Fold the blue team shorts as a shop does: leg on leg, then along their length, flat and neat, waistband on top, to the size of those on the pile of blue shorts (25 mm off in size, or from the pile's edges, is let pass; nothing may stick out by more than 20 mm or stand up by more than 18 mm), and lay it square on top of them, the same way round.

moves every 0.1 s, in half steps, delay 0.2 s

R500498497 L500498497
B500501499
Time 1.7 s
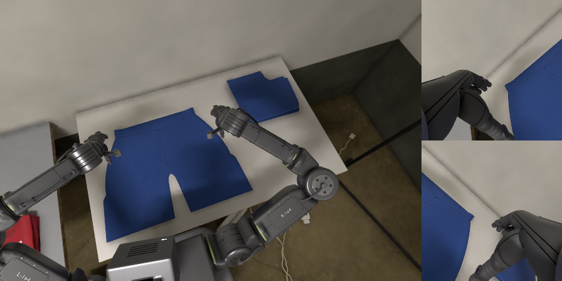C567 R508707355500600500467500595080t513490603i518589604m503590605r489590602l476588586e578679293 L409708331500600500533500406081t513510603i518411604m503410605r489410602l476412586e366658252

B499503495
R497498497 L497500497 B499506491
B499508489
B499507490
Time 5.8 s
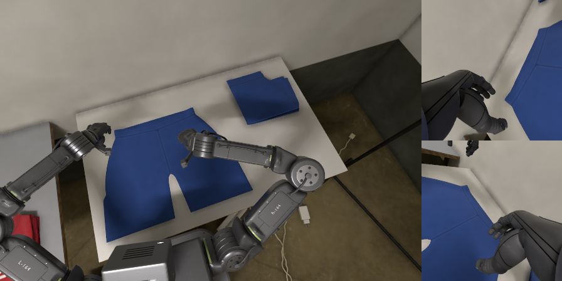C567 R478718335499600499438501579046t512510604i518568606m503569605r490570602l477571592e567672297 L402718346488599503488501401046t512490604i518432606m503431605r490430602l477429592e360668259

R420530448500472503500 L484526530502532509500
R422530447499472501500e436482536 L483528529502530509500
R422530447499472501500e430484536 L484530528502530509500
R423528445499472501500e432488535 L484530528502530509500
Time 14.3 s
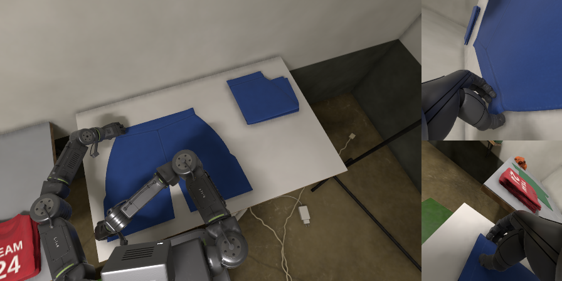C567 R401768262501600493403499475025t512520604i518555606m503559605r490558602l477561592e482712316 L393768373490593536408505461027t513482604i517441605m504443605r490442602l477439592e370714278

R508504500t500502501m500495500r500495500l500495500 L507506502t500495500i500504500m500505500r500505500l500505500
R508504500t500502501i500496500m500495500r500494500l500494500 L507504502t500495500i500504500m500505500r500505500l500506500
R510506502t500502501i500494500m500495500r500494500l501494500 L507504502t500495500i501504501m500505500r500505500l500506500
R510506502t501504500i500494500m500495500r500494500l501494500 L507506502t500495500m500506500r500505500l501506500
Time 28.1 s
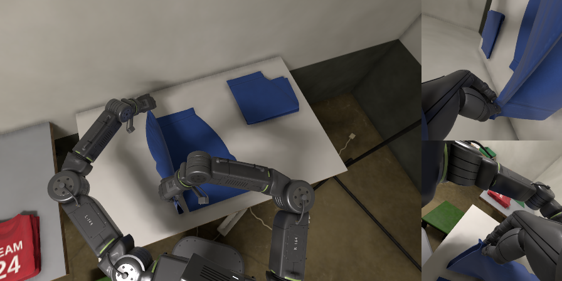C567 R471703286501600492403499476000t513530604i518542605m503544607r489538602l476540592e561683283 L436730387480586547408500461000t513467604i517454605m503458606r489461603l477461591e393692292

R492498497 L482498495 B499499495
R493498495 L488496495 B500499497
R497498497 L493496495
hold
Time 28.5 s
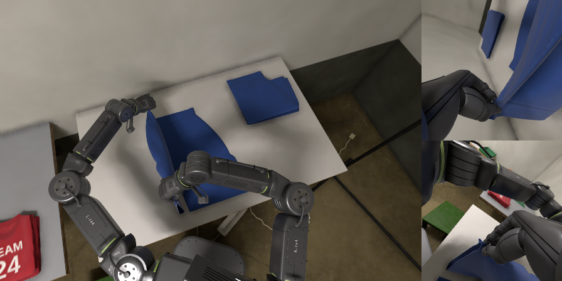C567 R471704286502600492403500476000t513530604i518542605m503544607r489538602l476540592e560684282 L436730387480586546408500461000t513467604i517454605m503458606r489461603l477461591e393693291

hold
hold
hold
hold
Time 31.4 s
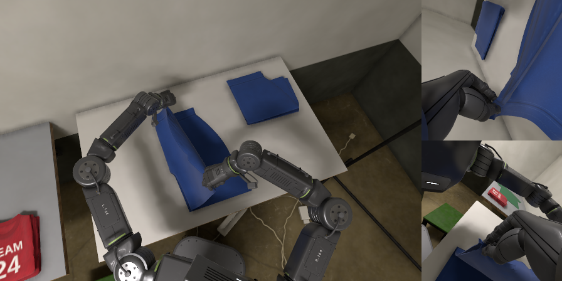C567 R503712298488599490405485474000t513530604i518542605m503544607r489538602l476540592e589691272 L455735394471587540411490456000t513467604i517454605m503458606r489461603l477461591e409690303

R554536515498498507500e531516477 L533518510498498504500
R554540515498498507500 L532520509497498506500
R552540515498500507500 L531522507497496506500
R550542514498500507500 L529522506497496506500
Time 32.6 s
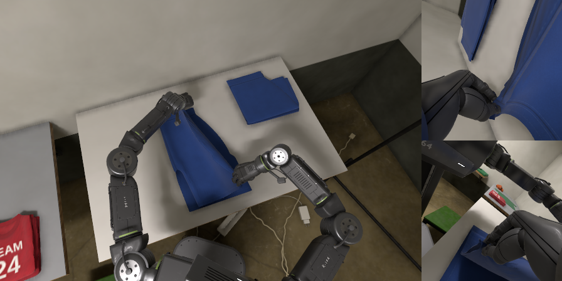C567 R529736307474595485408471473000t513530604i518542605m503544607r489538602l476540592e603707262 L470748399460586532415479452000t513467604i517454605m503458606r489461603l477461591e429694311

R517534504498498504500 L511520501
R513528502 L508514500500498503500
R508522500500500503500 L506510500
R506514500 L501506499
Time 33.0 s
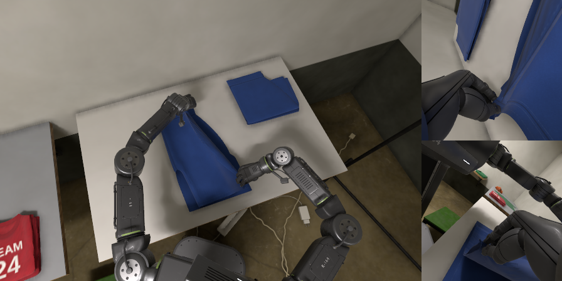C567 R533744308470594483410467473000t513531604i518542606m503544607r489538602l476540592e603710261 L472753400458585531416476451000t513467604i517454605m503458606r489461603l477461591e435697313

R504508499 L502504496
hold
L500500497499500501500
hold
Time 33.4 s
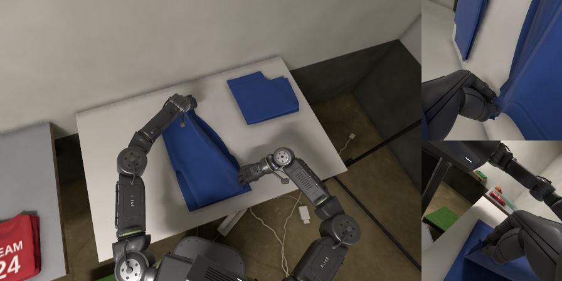C567 R534746308470594483410466473000t513531604i518542606m503544607r489538602l476540592e603711260 L473754400457585531416476451000t513467604i517454605m503458606r489461603l477461591e436698313

hold
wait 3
L500496494
hold
L502498496
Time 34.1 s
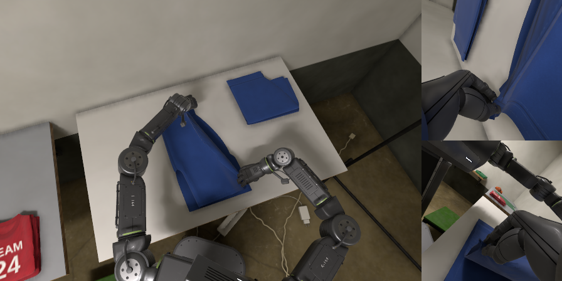C567 R534746308470594483410466473000t513531604i518542606m503544607r489538602l476540592e603711260 L473754400457585530417475451000t513467604i517454605m503458606r489461603l477461591e436698313

hold
hold
hold
hold
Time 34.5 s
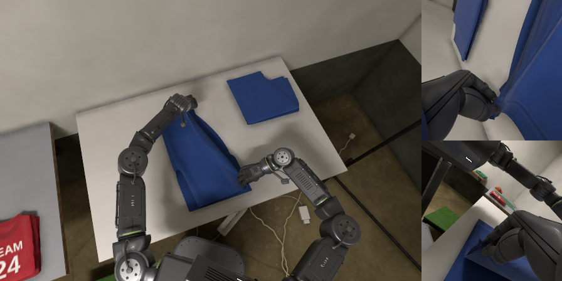C567 R534746308470594483410466473000t513531604i518542606m503544607r489538602l476540592e603711260 L473754400457585530417475451000t513467604i517454605m503458606r489461603l477461591e436698313

R502498496
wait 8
R497496497 L499496496
R494494497 L496494496501500499500
R486488494 L492490494
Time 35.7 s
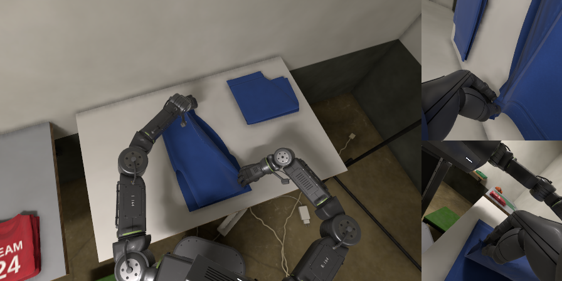C567 R534746308470594483410466473000t513531604i518542606m503544607r489538602l476540592e604711260 L473754400457585530417475451000t513467604i517454605m503458606r489461603l477461591e436698313

R481482491501500499500 L489488494
R472472487500500497500 L485484492501502499500
R467466487502500496500 L482480489503502497500
R458458484502500496500 L478474488503502497500
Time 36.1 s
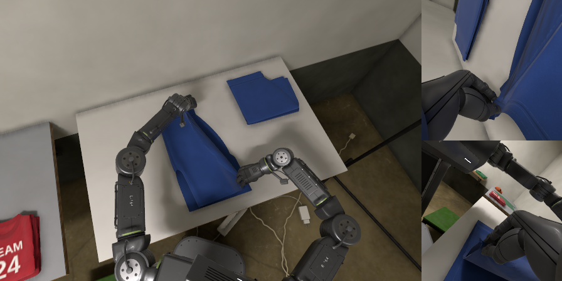C567 R532744307470594484410467473000t513531604i518542606m503544607r489538602l476540592e603710261 L472753400457585531416476451000t513467604i517454605m503458606r489461603l477461591e434697312

R451454482502500493500e486466518 L474470489502502496500
R449450479502500493500 L472470487502502496500e468486491
R449450479502502493500 L472470487503502494500e467482490
R449450479503502494500 L471470489504502496500
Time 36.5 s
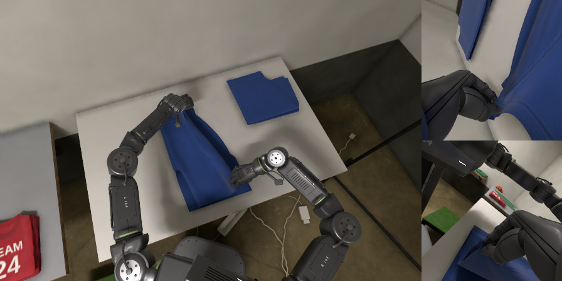C567 R524737305474595485408471473000t513531604i518542606m503544607r489538602l476540592e601705263 L468749398460586533415479451000t513467604i517454605m503458606r489461603l477461591e427694311

R449452479503500494500 L472472487504502496500
R447452480503500494500 L472470487503502497500
R449452479502500493500 L471472486502502496500
R447454478502502493500 L469472487502504496500
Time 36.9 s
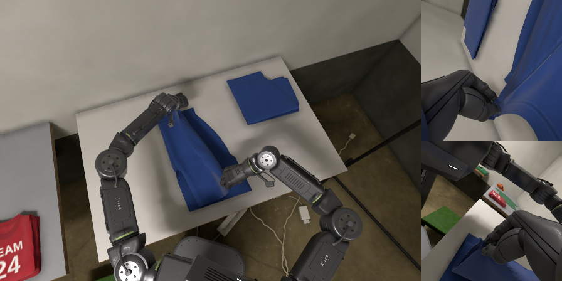C567 R515728301478597486407475473000t513531604i518542606m503544607r489538602l476540592e598698266 L463744397462586535414482452000t513467604i517454605m503458606r489461603l477461591e420691308

R447456478502502493500 L469472487503504497500
R449456479 L471474486503502497500
R450458478502502496500 L471474486503502497500
R450458478503502494500 L471476486502502496500
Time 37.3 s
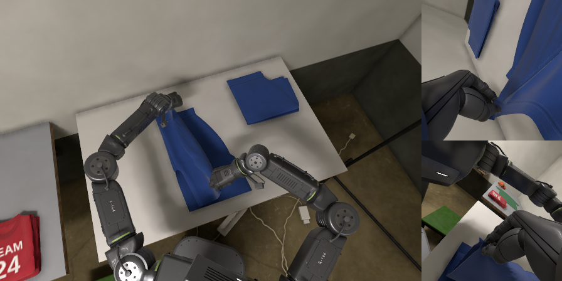C567 R507721298482598487406479473000t513531604i518542606m503544607r489538602l476540592e594693269 L458739395465586537413485453000t513467604i517454605m503458606r489461603l477461591e415690306

R450458478502502493500 L471476486502504496500
R450460478502500493500e461458514 L470476484503502494500
R451460479502502493500e460458512 L468476486504502496500
R456464481503502494500e460458509 L472478487503502497500
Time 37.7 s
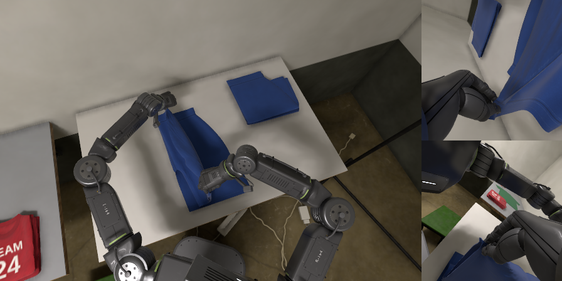C567 R497713295486598489405483474000t513531604i518542606m503544607r489538602l476540592e588686272 L453735393467586539412487455000t513467604i517454605m503458606r489461603l477461591e409690303

R460468482502502496500 L476480489501502499500
R468474486 L482484489501502499500
R475480487500500497500 L486488491
R483486491 L490492492
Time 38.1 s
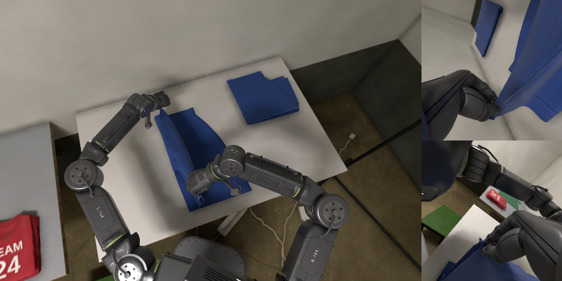C567 R489707292490599490404488475000t513531604i518542606m503544607r489538602l476540592e581679274 L447732391470586541411490455000t513467604i517454605m503458606r489461603l477461591e404689299

R490490492501500499500 L495492494
hold
L500496497
L501498499501500499500
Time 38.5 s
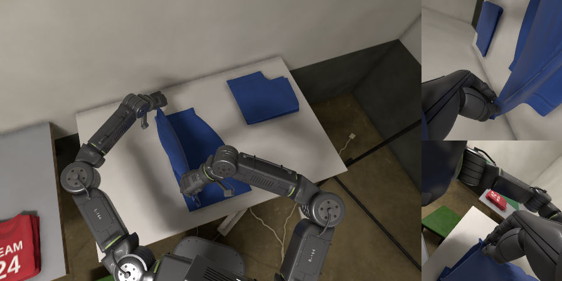C567 R485704291491599490404489475000t513531604i518542606m503544607r489538602l476540592e577676274 L445730390471586542411491456000t513467604i517454605m503458606r489461603l477461591e402689298

hold
L500498497
hold
hold
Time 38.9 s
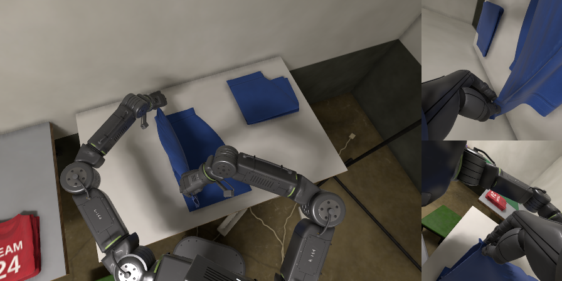C567 R485704291491599490404489475000t513531604i518542606m503544607r489538602l476540592e577676274 L445730390471586542411491456000t513467604i517454605m503458606r489461603l477461591e402690298

L503498497
R504498496
hold
hold
hold
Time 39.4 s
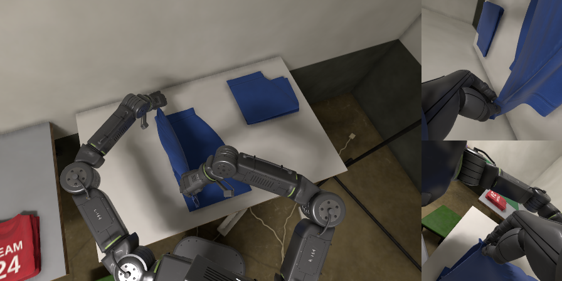C567 R485704290491599490404489475000t513531604i518542606m503544607r489538602l476540592e578676274 L445730390471586542411492456000t513467604i517454605m503458606r489461603l477461591e401690298

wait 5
R499498496 L502496496
R496496496 L499494496
R493492493 L495492494
R489490491 L493488493
R488488489501500499500 L493488493
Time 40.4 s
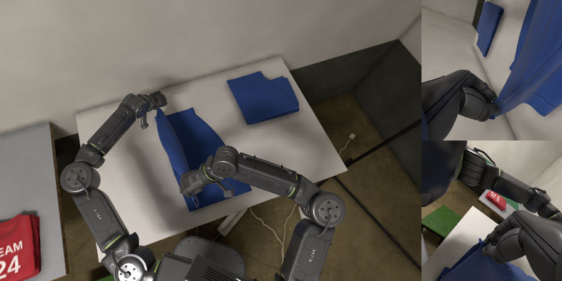C567 R485704290491599490404489475000t513531604i518542606m503544607r489538602l476540592e577676274 L445730390471586542411491456000t513467604i517454605m503458606r489461603l477461591e401690298

R486488491 L493486493
R488488489 L492488494499502501500
R488488489 L492488494
R491490490 L495490494
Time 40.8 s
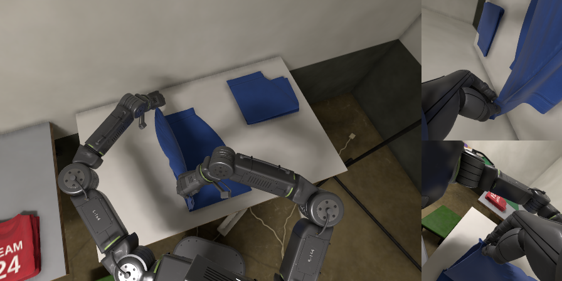C567 R483702289492599491404490475000t513531604i518542606m503544607r489538602l476540592e575674274 L444728389471586542411492456000t513467604i517454605m503458606r489461603l477461591e400689297

R493494493 L496492496
R497496494 L499494496
hold
hold
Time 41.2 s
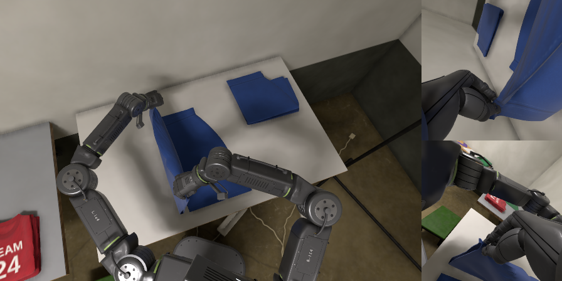C567 R480701288492599491404490475000t513531604i518542606m503544607r489538602l476540592e574673275 L442727389471586541410491457000t513467604i517454605m503458606r489461603l477461591e400689296

hold
hold
hold
hold
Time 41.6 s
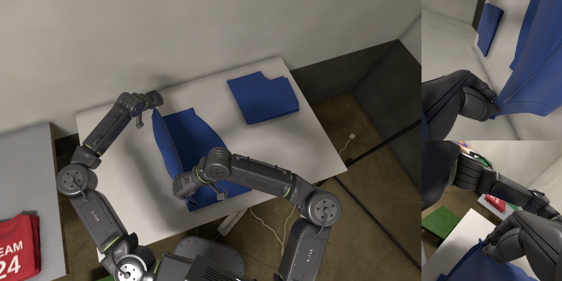C567 R480701288492599491404490475000t513531604i518542606m503544607r489538602l476540592e574673275 L442727389471586541410491457000t513467604i517454605m503458606r489461603l477461591e400689296

hold
hold
hold
hold
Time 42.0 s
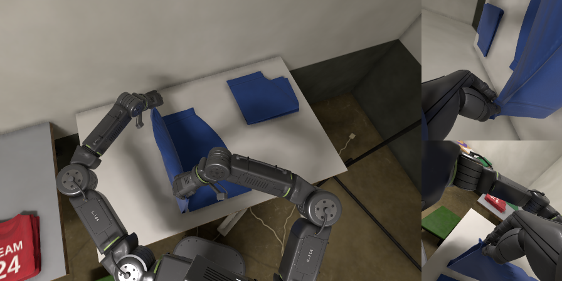C567 R480701288492599491404490475000t513531604i518542606m503544607r489538602l476540592e574673275 L442727389471586541410491457000t513467604i517454605m503458606r489461603l477461591e400689296

hold
hold
hold
hold
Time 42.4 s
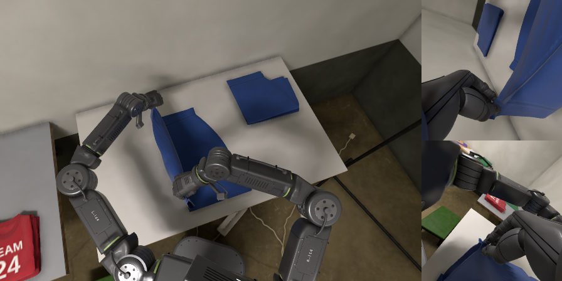C567 R480701288492599491404490475000t513531604i518542606m503544607r489538602l476540592e574673275 L442727389471586541410491457000t513467604i517454605m503458606r489461603l477461591e400689296

hold
hold
hold
hold
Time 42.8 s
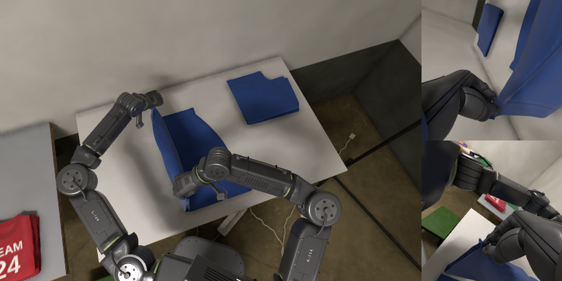C567 R480701288492599491404490475000t513531604i518542606m503544607r489538602l476540592e574673275 L442727389471586541410491457000t513467604i517454605m503458606r489461603l477461591e400689296

hold
R501500499500502500500
R501502499 L503500497503498500500
R503506497i496473483 L504502499501498501500
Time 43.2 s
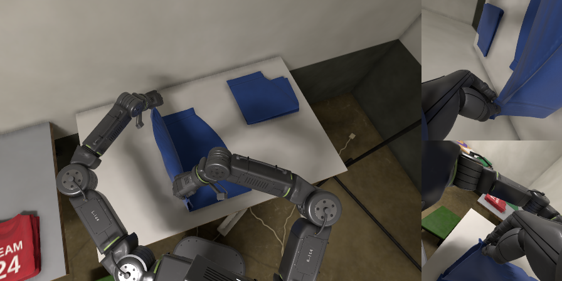C567 R480701288492599491404490475000t513531604i518542606m503544607r489538602l476540592e574673275 L442727389471586541410491457000t513467604i517454605m503458606r489461603l477461591e400689296

R506510497500500503500 L507504499
R509514498 L510508499
R511518501498498504500 L513510499499498501500
R515524502498498504500 L515512502498498504500e518492511
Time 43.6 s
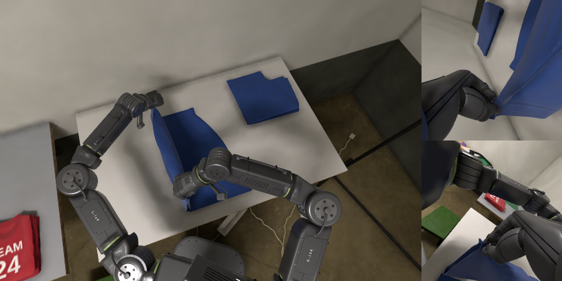C567 R480702288491599491404489475000t513531604i518542606m503544607r489538602l476540592e574674275 L442727389470586542411491456000t513467604i517454605m503458606r489461603l477461591e400689296

R522528504498500504500e523522498 L520514504498498504500
R534532507500500506500e533528495 L525516507498498504500
R542534511500500506500e537534493 L531518507498498504500
R546538512498498507500e537540493 L532522509498496504500
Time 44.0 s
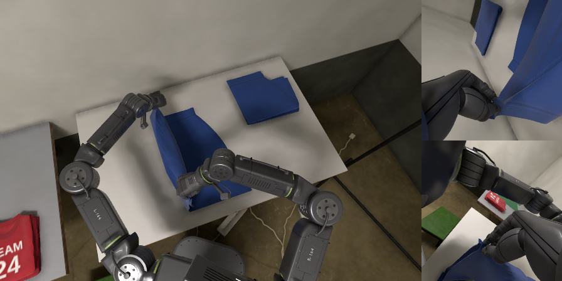C567 R483706289489599490404487475000t513531604i518542606m503544607r489538602l476540592e577678275 L445730390468586540411489455000t513467604i517454605m503458606r489461603l477461591e402688298

R547538514 L534522507498498504500
R547538514497500506500 L531522507498498504500
R548538511498500507500 L529520506498498504500
R548538511 L529520506498496504500
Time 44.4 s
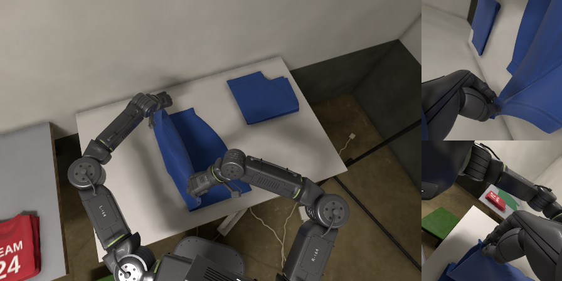C567 R490713292485598489405483475000t513531604i518542606m503544607r489538602l476540592e584684273 L450734392466586538413486454000t513467604i517454605m503458606r489461603l477461591e407688301

R547540514500498506500 L527520506498496504500
R545538514500498506500 L527520506498498504500
R543538512498498507500 L527520506498498504500
R543538512497500506500e528534483 L527522506498498504500
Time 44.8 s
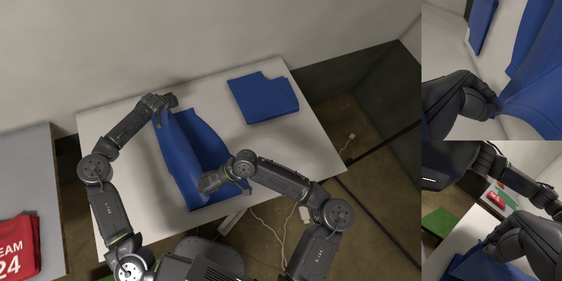C567 R498720294481597488406479475000t513531604i518542606m503544607r489538602l476540592e591691271 L455738393463585537414483452000t513467604i517454605m503458606r489461603l477461591e412689304

R543538512497500506500e525532483 L527522506498496504500
R542538511500500506500e519528485 L525520507498498504500
R541540509500498506500 L527522506497498506500
R541538509500498506500 L527520506497498506500
